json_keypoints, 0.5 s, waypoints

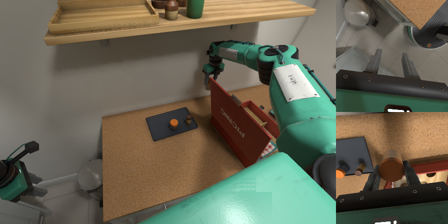R 726 -576 233, 0 0 -100, -1 -100 0, 47. L 446 288 273, 4 -11 -99, -94 -35 1, 44. Base. Head -24 48. Camera 129 -32 821, 61 -27 -75, -41 -91 0
{"right": {"points": [726.0, -576.2, 353.4, 726.6, -542.6, 233.4, 726.0, -609.9, 233.4]}, "left": {"points": [441.5, 301.8, 392.4, 415.9, 277.1, 273.4, 475.7, 299.3, 273.0]}, "base": [0.0, 0.0, 0.000], "head": [-0.418, 0.839]}

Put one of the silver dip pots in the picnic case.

{"right": {"points": [587.2, -709.0, 303.2, 588.0, -680.5, 183.2, 587.4, -737.9, 183.3]}, "left": {"points": [440.7, 301.2, 393.0, 415.2, 276.5, 274.0, 475.0, 298.7, 273.6]}, "base": [0.0, 0.0, 0.001], "head": [-0.417, 0.841]}
